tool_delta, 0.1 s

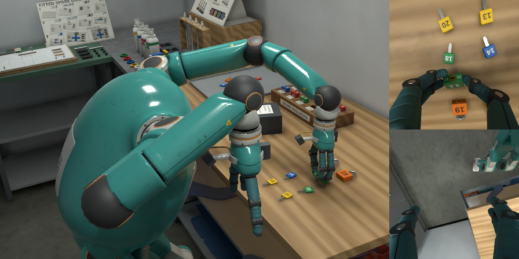R 60 564 782, 0 100 0, -15 0 99, 126, tips 0 -75 146, 12 74 147, -12 74 147. L 304 772 1203, -8 100 -5, -17 3 98, 31, tips 0 25 146, 12 -20 146, -12 -26 147. Base. Camera 818, -3 45 89, 100 8 0

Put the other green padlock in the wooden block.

R500500500 L504499479495479504485t500498499i500500500m500505499
